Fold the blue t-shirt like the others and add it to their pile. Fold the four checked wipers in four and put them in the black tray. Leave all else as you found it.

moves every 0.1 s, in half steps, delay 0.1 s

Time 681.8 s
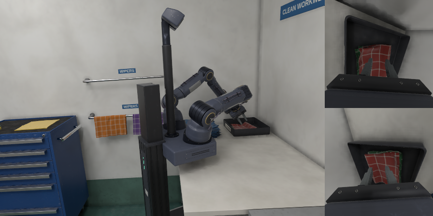C512 R652630662551584520415552500036e616558576 L648630695553585506584447509036e575530648

R466442480499498502500 L465444491499498504500e475458482
R461446477499498502500 L458446488499498504500e473456482
R458448474499498502500e504466474 L453448487499498502500e470456481
R458452474499498502500e502470475 L453452487499500502500e469460483
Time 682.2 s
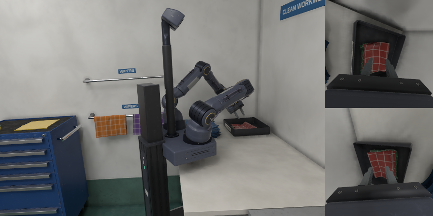C512 R644617658549585520414551499036e617547569 L639617693551586506585449511036e567517642

R473472482 L471472491499500502500
R490490492 L489490497
hold
hold
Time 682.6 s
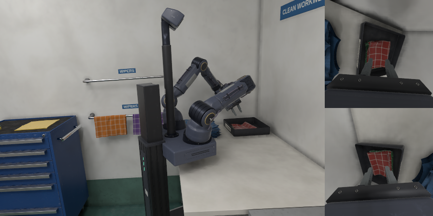C512 R639612655548585520413550498036e617544567 L634612692550587505586450511036e564514641

hold
hold
hold
R498498499
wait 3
R501492463499496496503 L491492471501496496503
R502486429498492490500 L484484446504492491500
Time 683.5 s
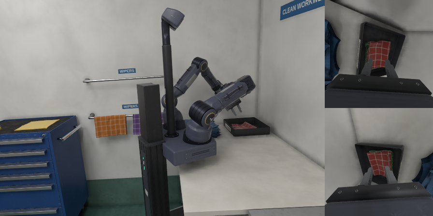C512 R639612655548585520413550497036e618543565 L634612692550586505586450511036e563513640

R502480413498492486500e515464424 L480480431503490489500
R502484413498492486505 L479482433503490489505
R503486415497490488500 L481486435503490489500
R502486421497492488500 L482486439503492489500
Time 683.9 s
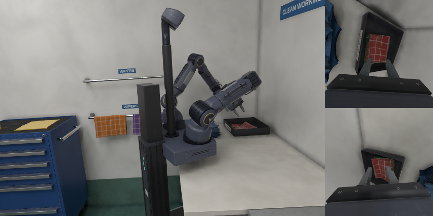C512 R640608636555580522419558491041e620535548 L630608678557582511580442516041e553504636

R501488434498494490500 L483488451504494491500
R501490448498494492500e498484453 L486490462502494493500
R501490456499496494500e498490459 L487496466501494496500e465492548
R501490454499496494500 L486496462501494496500e457500575
